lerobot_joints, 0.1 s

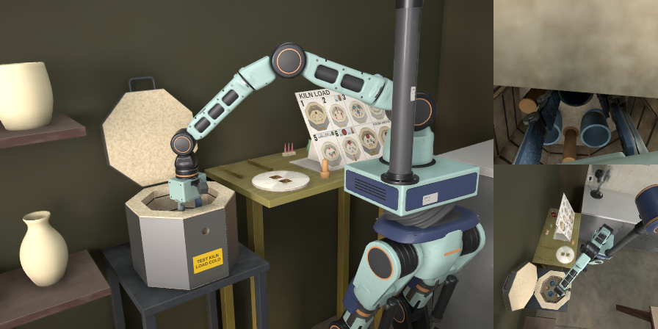R joints -67 61 -2 70 2 49 37, 285 562 833, 0 0 -100, -46 89 0, 52. Torso joints 396. Base. Camera -823 891 1370, 87 -40 -28, -43 -90 -5
{"j1.pos": -66.6, "j2.pos": 60.8, "j3.pos": -1.7, "j4.pos": 70.3, "j5.pos": 1.9, "j6.pos": 49.0, "j7.pos": 37.4, "grip.pos": 38, "t1.pos": 396.0, "forward.pos": 0.0, "left.pos": 0.0, "turn_left.pos": 0.0}

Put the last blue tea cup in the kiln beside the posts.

{"j1.pos": -66.7, "j2.pos": 61.7, "j3.pos": -1.8, "j4.pos": 70.0, "j5.pos": 2.1, "j6.pos": 48.4, "j7.pos": 37.8, "grip.pos": 45, "t1.pos": 396.0, "forward.pos": -0.1, "left.pos": -0.1, "turn_left.pos": 0.0}
